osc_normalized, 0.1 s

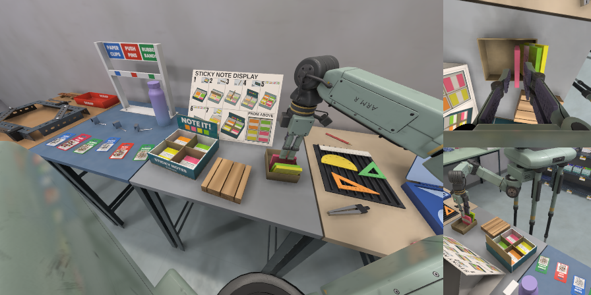R 663 91 109, 0 0 -100, -90 -44 0, 24. Base. Camera 225 50 443, 62 45 -64, 58 -81 0

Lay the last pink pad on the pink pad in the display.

[-0.005, -0.003, -0.050, 0.000, 0.000, 0.000, 0.88, 0.000, 0.000, 0.000]
